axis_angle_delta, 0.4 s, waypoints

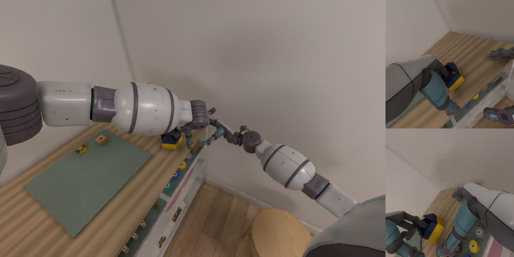R 701 -309 874, 31 93 -19, 94 -32 -6, 119, tips 21 -27 144, 30 142 145, 6 143 146. L 678 -188 896, 0 0 -100, -92 -40 0, 68, tips 21 3 153, 22 -118 154, 8 -54 93. Base. Head -24 44. Camera 182 -33 1464, 66 -29 -69, -41 -91 0

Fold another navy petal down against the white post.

right position: 0.0 0.0 0.1; rotation: -0.38 -0.82 0.43 0.4; thumb: -0.1 -0.1 0.0; index: 0.0 0.2 -0.1; middle: 0.0 0.0 0.0
left position: -0.4 -0.4 4.9; rotation: 0.13 0.70 -0.70 0.6; gripper: 5.6; thumb: 0.0 -1.4 0.0; index: -0.1 0.2 0.0; middle: 0.0 0.0 0.0
base: 0.0 0.0 0.0
head: 0.1 -0.1
